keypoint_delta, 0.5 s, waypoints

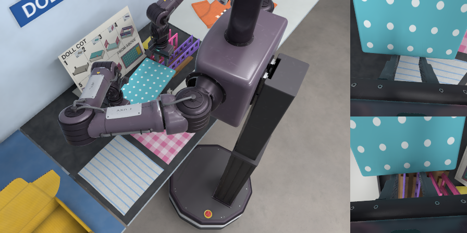R -60 1058 931, 1 100 2, -87 0 50, 40. L -233 1056 630, -1 100 -2, 87 0 -49, 40. Base. Camera 1203, 0 86 51, 100 0 0

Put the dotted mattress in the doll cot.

R588493537505501499491501492 L622493531502500512505500498 B500500500
